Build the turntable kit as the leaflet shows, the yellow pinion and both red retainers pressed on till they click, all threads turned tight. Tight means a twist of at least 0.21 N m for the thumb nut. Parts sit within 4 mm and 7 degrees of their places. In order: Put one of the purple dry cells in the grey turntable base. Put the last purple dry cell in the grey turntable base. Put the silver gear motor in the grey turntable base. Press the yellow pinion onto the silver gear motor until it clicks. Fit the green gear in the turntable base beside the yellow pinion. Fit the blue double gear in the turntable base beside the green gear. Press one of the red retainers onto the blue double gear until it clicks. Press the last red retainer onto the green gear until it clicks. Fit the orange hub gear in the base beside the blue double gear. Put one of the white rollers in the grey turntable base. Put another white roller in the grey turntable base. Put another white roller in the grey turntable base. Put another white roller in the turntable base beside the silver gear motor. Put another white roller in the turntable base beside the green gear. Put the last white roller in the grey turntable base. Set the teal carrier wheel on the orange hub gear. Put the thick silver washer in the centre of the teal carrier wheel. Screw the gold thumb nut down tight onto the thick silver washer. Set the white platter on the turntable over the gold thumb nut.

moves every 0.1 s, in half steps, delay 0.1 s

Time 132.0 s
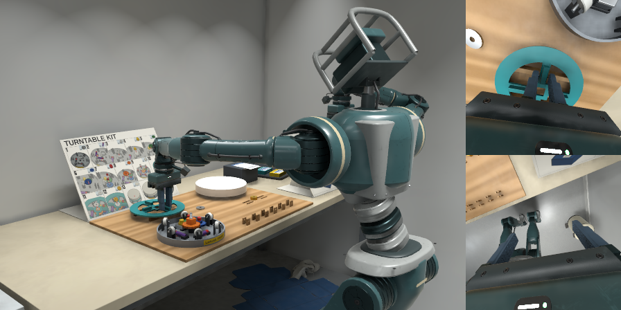C512 R596572662500600500574500568110e667543670 L439626619501600499436500423020e472561552

hold
hold
hold
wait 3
L504474492
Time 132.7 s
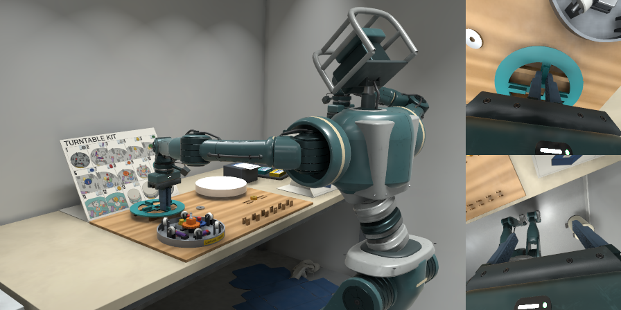C512 R596572662500600500574500568110e667543670 L439626619501600499436500423009e472561552

L513450481
L531438454
L549444427
L560458408
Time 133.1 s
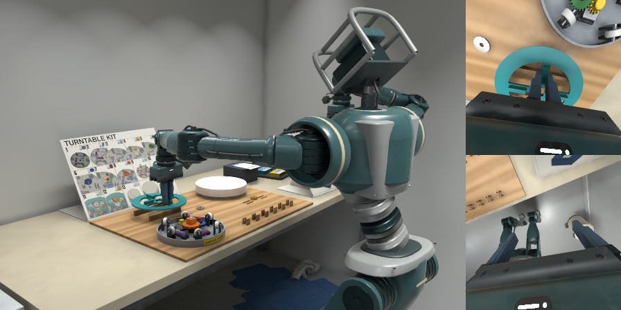C512 R596572662500600500574500568110e667543670 L444616612500600499436499423009e468555538

L566472402
L568484399e501488388
L568490399
L568496399
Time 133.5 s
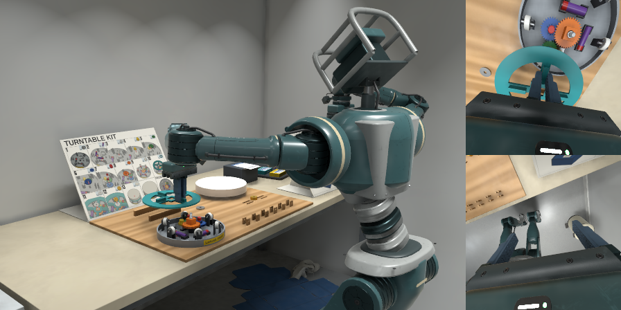C512 R596572662500600500574500568110e667543670 L458611591500600500436500423009e468552514

L565502405
L552508422
L540512442
L522508470
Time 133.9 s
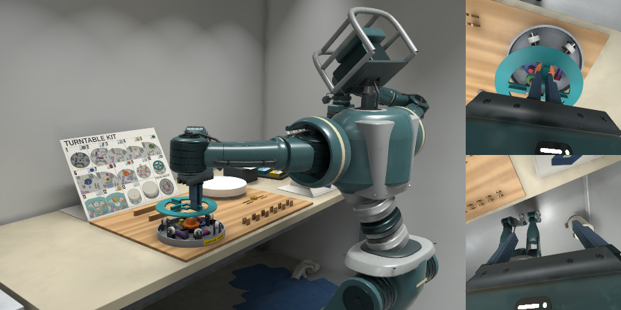C512 R596572662500600500574500568110e667543670 L470611575500600500436500423009e472554500

hold
hold
hold
L498510501
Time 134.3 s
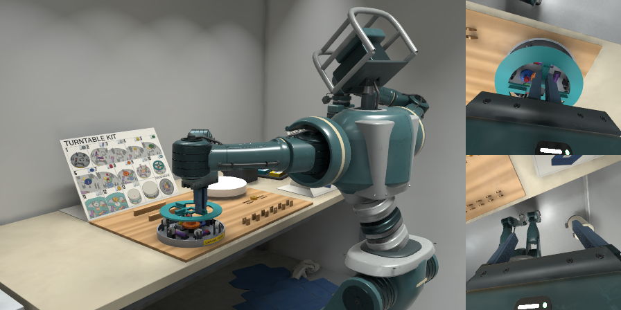C512 R596572662500600500574500568110e667543670 L473612571501600499436500423009e473555496

L498520501
L498524501
L500524500
L500520500
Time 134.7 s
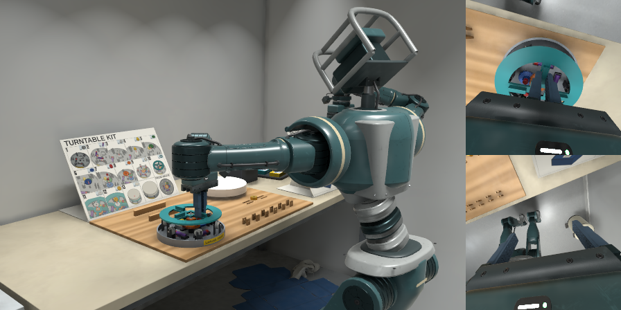C512 R596572662500600500574500568110e667543670 L473616571501600499436500423009e473556497

L500514500
L500508500
hold
hold
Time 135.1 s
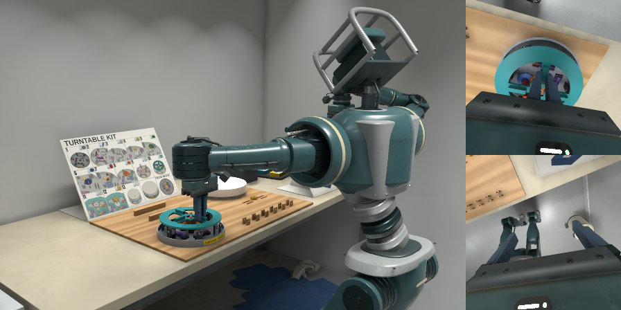C512 R596571662500600500573500568110e667543670 L472618571500600499436499423009e473556497

L500502500
L501498497
L502496499
L502496499
hold
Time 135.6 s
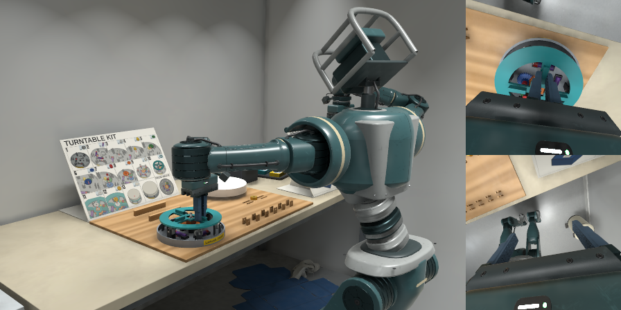C512 R596572662500600500574500568110e667543670 L473618571501600499436500423009e473556497

L500500500
L500506500
L500510500
L500508500
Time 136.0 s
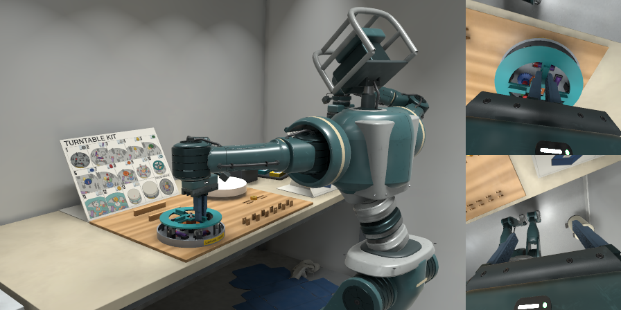C512 R596572662500600500574500568110e667543670 L473618571501600499436500423009e473556497

hold
hold
L500500500500498500510
L500500500500498500508
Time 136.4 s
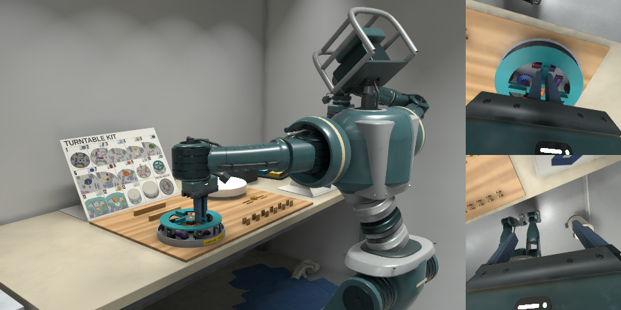C512 R596572662500600500574500568110e667543670 L473619571501600499436500423011e473557497

hold
hold
L500486500
L500462500
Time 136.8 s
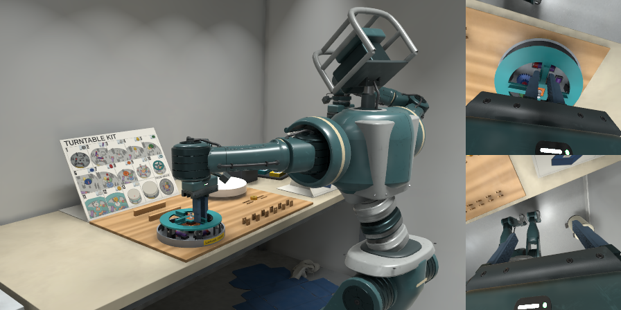C512 R596572662500600500574500568110e667543670 L473619571501600499437499423017e473556497

L497454524e493480523
L495466567500496500500
L495484605500494500526
L495496624500492500500
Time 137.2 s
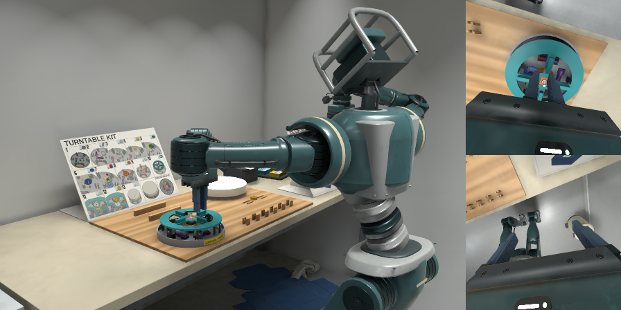C512 R596571662500600500574500568110e667543670 L472611577500600499438500422017e471553503

L494504626501490502500
L492512629503490501500
L492520629503492501500
L492528627500492500500
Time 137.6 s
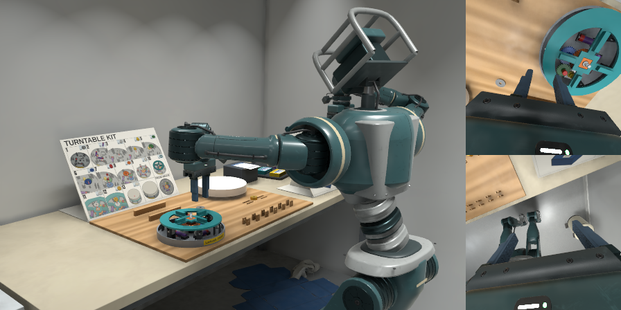C512 R596571662500600500574500568110e667543670 L470612607500600499443500417043e468553536

L492538623501492502500e530516623
L493552618503492501500e540520615
Re500500500 L494560597503492501500e544532599
L494562565501494502500
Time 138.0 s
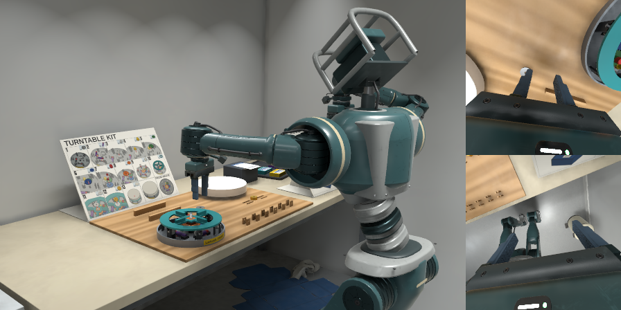C512 R596572662500600500574500568110e667543670 L468621633500600499448500414043e475558561

L495548535
L496524512
L498506501
hold
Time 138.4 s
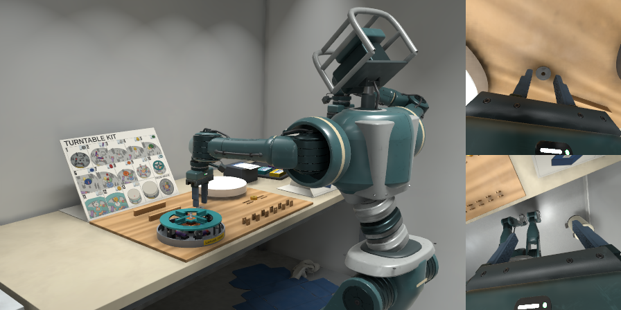C512 R596572662500600500573500568110e667543670 L467629640500600499450499413043e479562567

hold
hold
L500508500
L503516501
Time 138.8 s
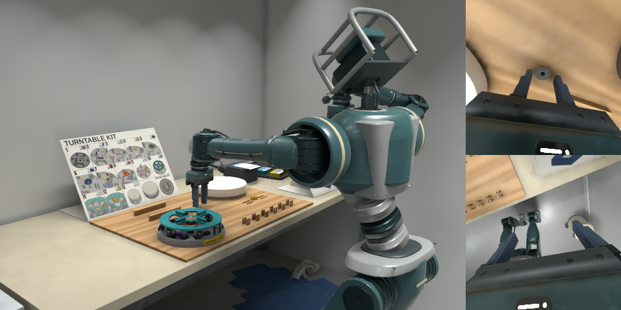C512 R596572662500600500574500568110e667543670 L467629639499600499450499413043e479562567

L503518501499498498500
L500512500
L500504500502500499500
L500500500
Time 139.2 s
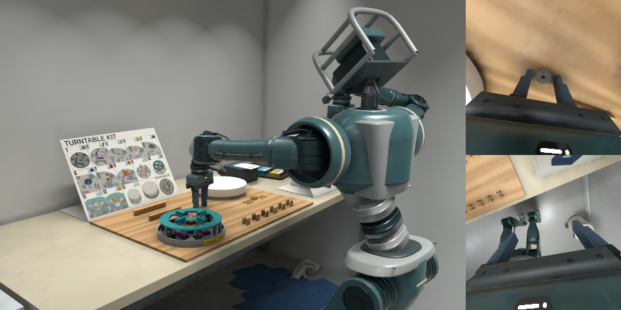C512 R596572662500600500574500568110e667543670 L468632640500600500451500413043e479563567

hold
L500500500500500500460
L500500500500500500460
L500500500500500500461
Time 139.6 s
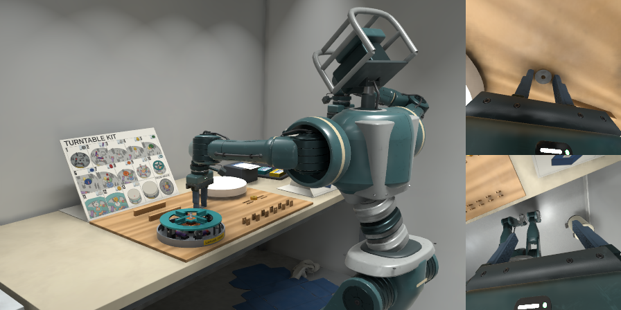C512 R596572662500600500574500568110e667543670 L468632640500600500451500413035e479563567

hold
hold
hold
L499470492500496500500
L499440477500490500500
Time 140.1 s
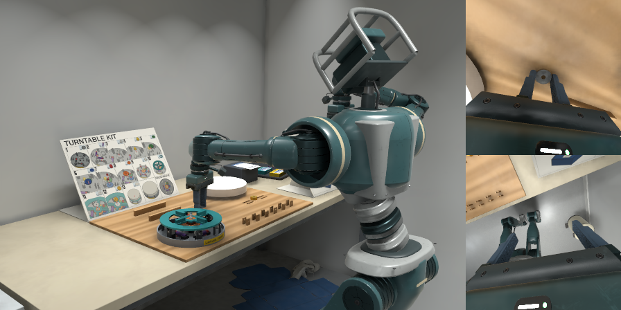C512 R596572662500600500574500568110e667543670 L468632639500600500451500413030e478562566

L496426444500484500500
L494430411497476499500
L492444387499472498500
L492460376499470498500
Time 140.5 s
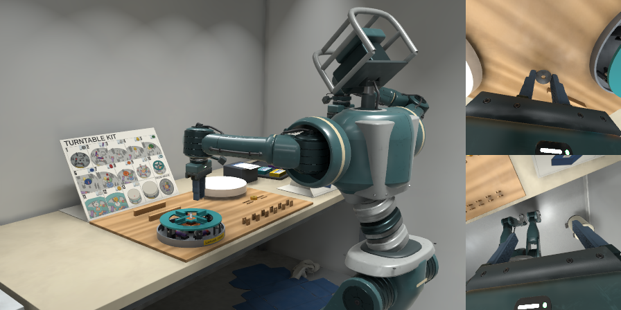C512 R596572662500600500573500568110e667543670 L467618629500600500461500408030e472556554

L493474372499470498500
L492484370497470499500
L492492368497470499500
L493500372497472499500
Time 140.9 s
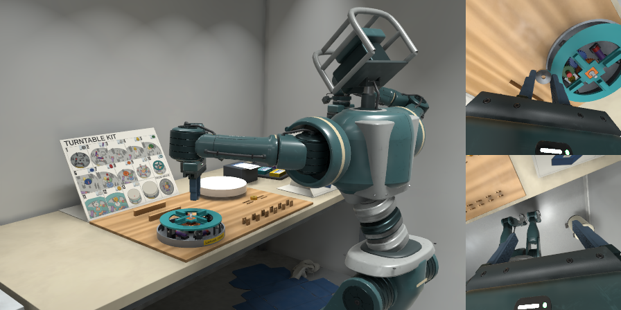C512 R596572662500600500574500568110e667543670 L466611598500600500485500401030e468553520

L494508392500478500500
L495512422500484500500
L499510458497490499500
L500504487
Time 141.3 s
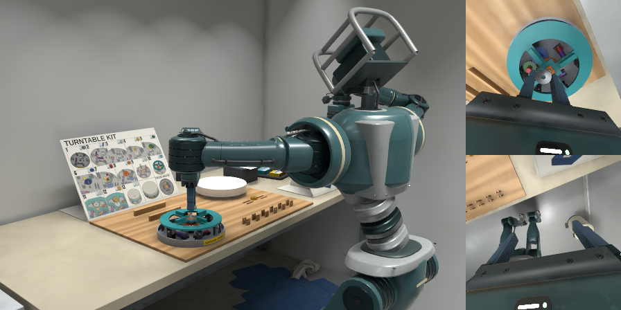C512 R596571662500600500574500568110e667543670 L465613579500600501499501400030e470554504

hold
hold
L498506501
L498510501
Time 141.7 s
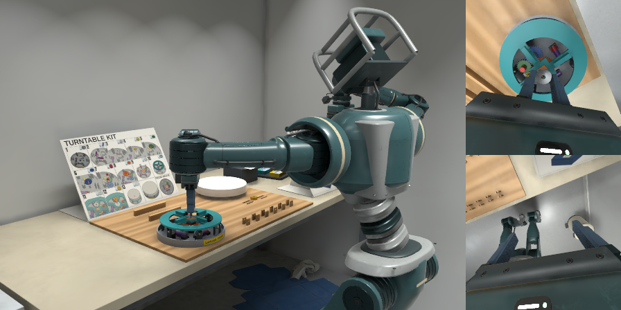C512 R596572662500600500574500568110e667543670 L465613577500600499501499400030e471555503

L498514501500502500500
L500512500
L500508500
Le501490502
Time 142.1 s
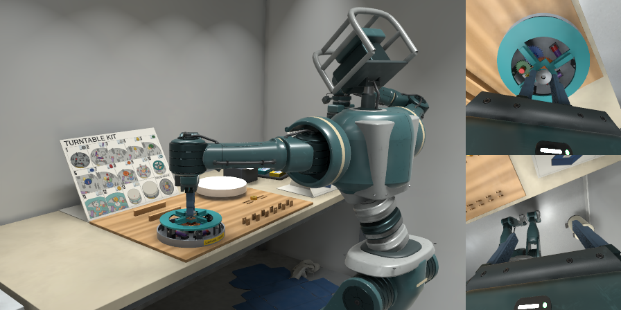C512 R596572662500600500574500568110e667543670 L465616577500600499500499400030e471555503

hold
hold
hold
L500508500
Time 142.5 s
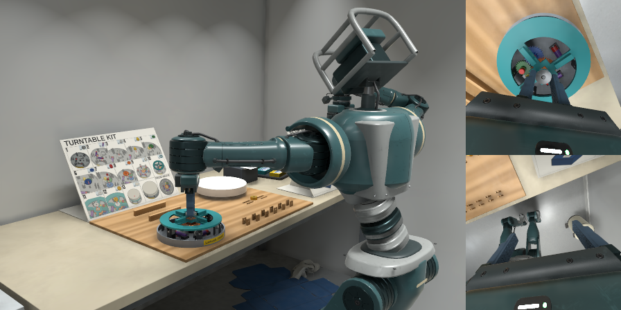C512 R596572662500600500574500568110e667543670 L465616577500600499500499400030e471554503

L500516500
L500516500
L500510500
L500506500
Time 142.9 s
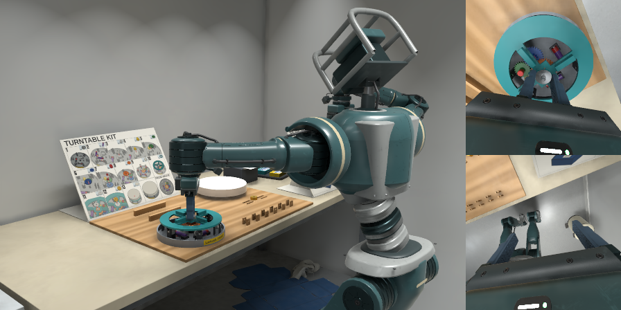C512 R596572662500600500573500568110e667543670 L465619577500600499500499400030e471555504

L500502500500500500510
L500502500500500500508
hold
hold
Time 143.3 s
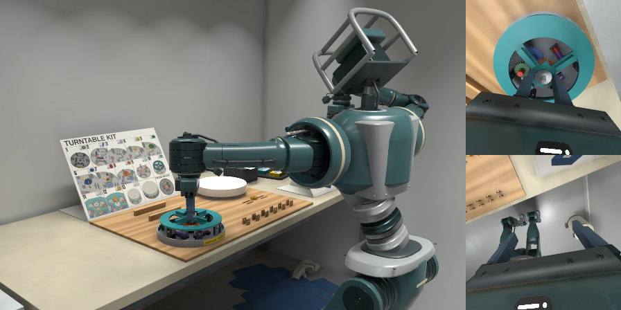C512 R596572662500600500573500568110e667543670 L465619577500600499500499400037e471555504

L500496500
L501474502
L508454510500498500500
L528460547500494500503
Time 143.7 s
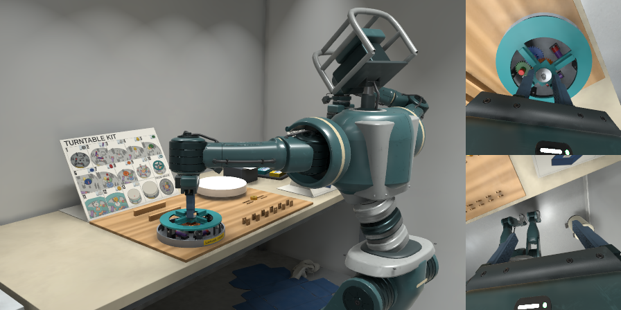C512 R596571662500600500574500568110e667543670 L465614578500600499500499400037e471554504

L552478588500490500500
L564490611500488500500
L568496615500488500500
L570502616500488500500
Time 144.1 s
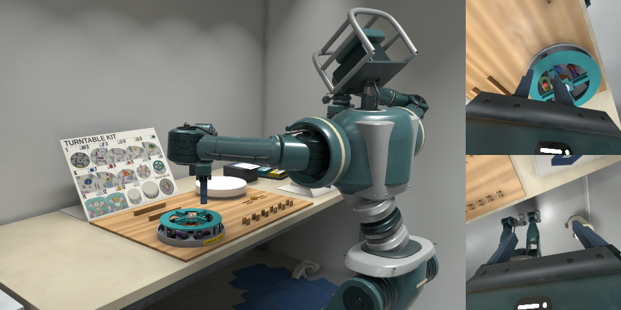C512 R596572662500600500574500568110e667543670 L477611600500600499508499400040e467552526

L570504616502488499500e515494628
L570506616502486499500e527492624
L570510616500486500500
L568512616501488502500
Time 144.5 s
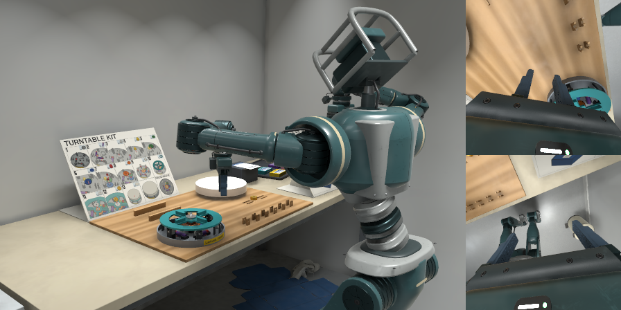C512 R596572662500600500574500568110e667543670 L492612625500600499518499402040e472551554

L568514616503488501500
L568520615502488499500
L568526615502488499500
L565536613503488501500
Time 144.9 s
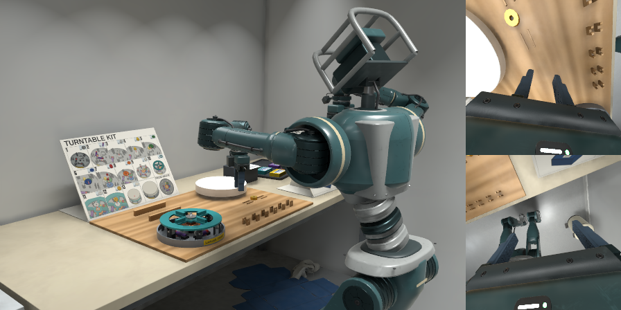C512 R596571662500600500574500568110e667543670 L505616647500600499526499403040e483553573

L561544606503488501500
L546548582501490502500
L531546555501494502500
L512530530503498501500
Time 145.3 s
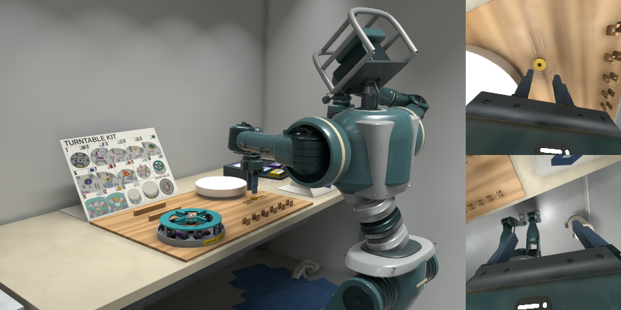C512 R596572662500600500574500568110e667543670 L517626668499600499534499406040e508562595

L501512510
hold
hold
hold
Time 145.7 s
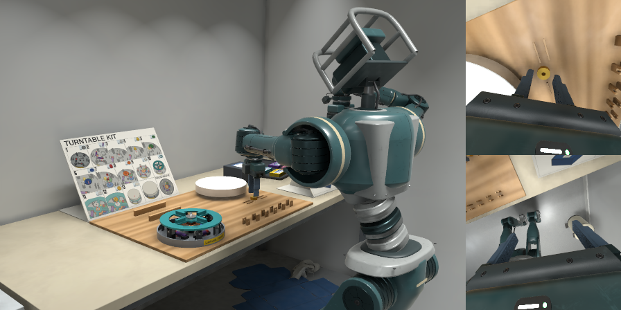C512 R596572662500600500573500568110e667543670 L517627669499600500534500406040e510563596

hold
L498500501
L496498501
hold
L500500500
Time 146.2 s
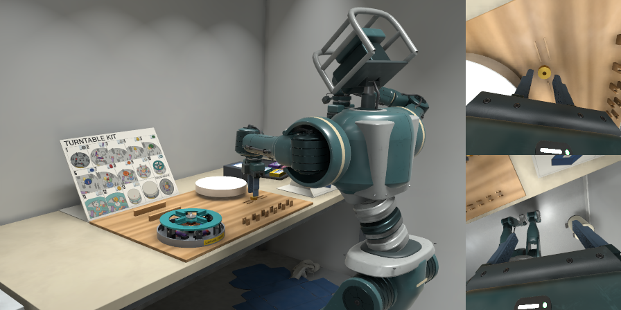C512 R596572662500600500574500568110e667543670 L517627670499600500534500406040e510563596

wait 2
L504512499
L506524498
L506522500
L502512499
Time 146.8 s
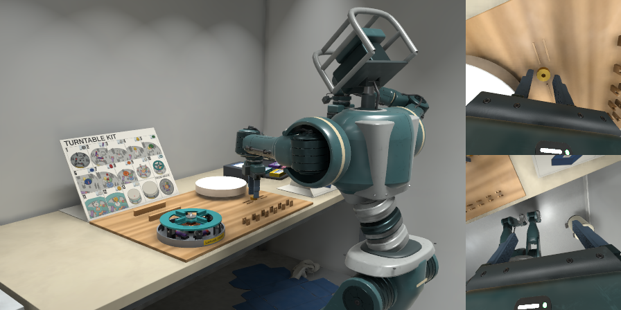C512 R596572662500600500574500568110e667543670 L518630669499600500534500406040e510564596

L500506500
hold
hold
L500500500500500500460
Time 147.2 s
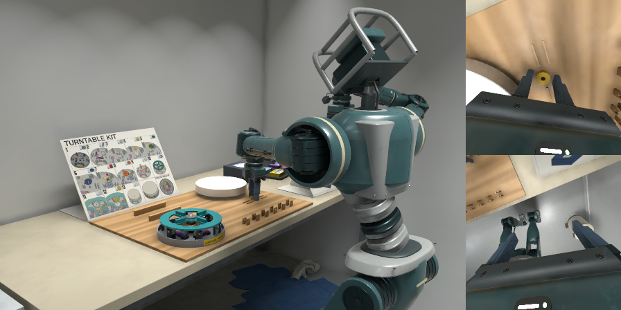C512 R596572662500600500574500568110e667543670 L518632669499600500534500406040e511565596

hold
hold
hold
hold
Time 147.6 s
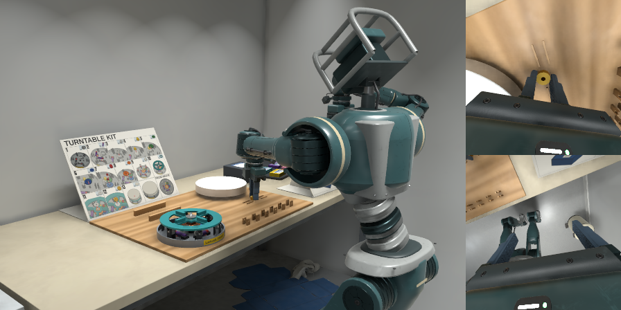C512 R596572662500600500574500568110e667543670 L518632669499600500534500406026e511565596

hold
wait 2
L494470489500496500500
L486440477500490500500
L470430449499484498500
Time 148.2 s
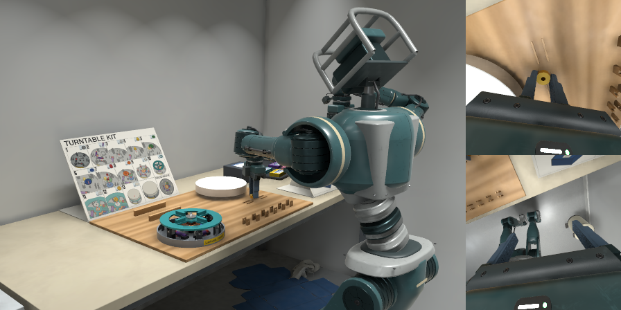C512 R596572662500600500574500568110e667543670 L517625667499600500538500407025e506561593

L457438422499480498500
L444450403499476498500
L439460392497472499500
L437470386497472499500
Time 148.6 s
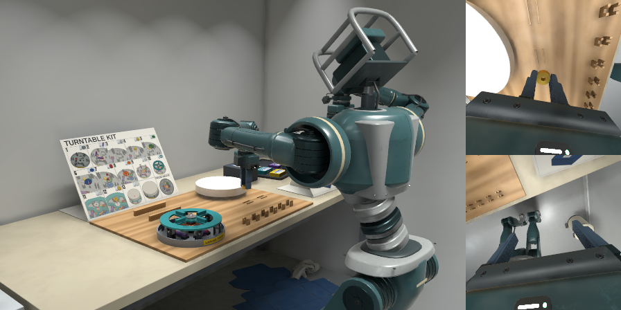C512 R596572662500600500573500568110e667543670 L506614648499600500553500415025e485553576

L434476385497472499500
L434484383497472499500
L434488383500472500500
L434494383500472500500e460490379
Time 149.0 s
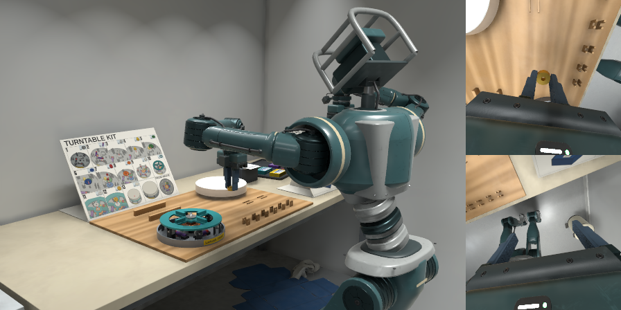C512 R596572662500600500574500568110e667543670 L494610626500600500567500426025e474550558

L434496383497472499500
L434500385497472499500
L434504385498474501500
L442508401498478501500
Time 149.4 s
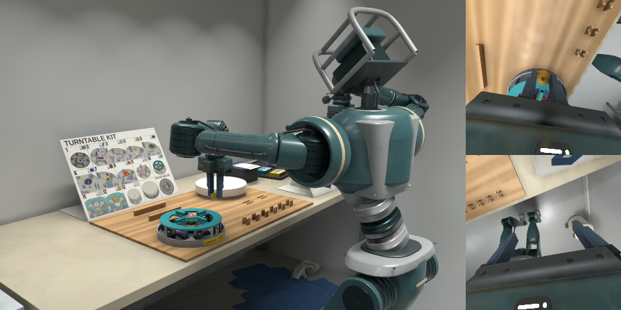C512 R596572662500600500574500568110e667543670 L481610601500600500581500442025e468550531

L456510424498482501500
L477508457
L491504484
L497500499500500500500
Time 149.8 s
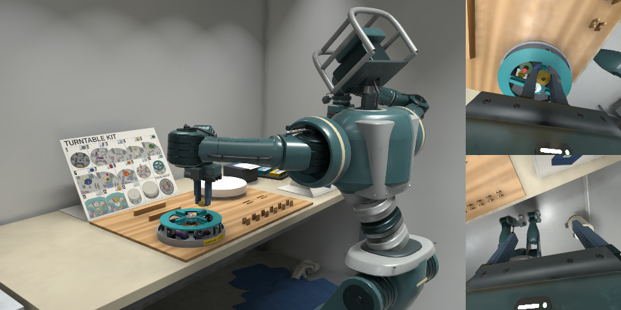C512 R596572662500600500574500568110e667543670 L473611587500600499587500450025e469552513

hold
hold
B499504500
B498512500
B498520500
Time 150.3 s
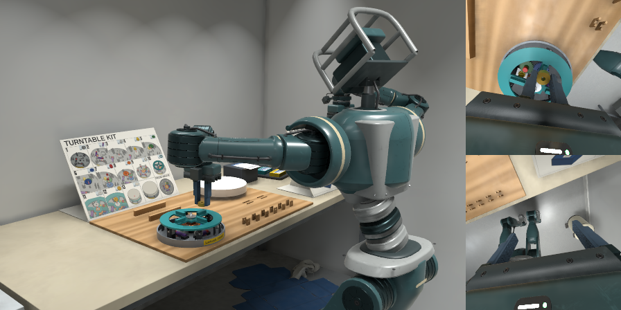C512 R595572662500600500574500568110e666543669 L473611586500600499587500450025e467552511

B497524501
B497524501
B497519501
B499510500
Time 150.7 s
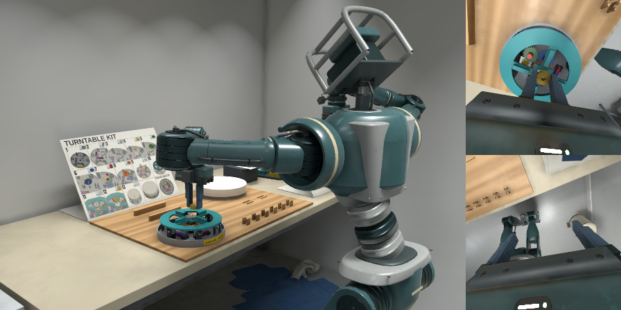C512 R588571654500600500573500568110e659543661 L466611578500600499587500450025e461552503

hold
hold
hold
hold
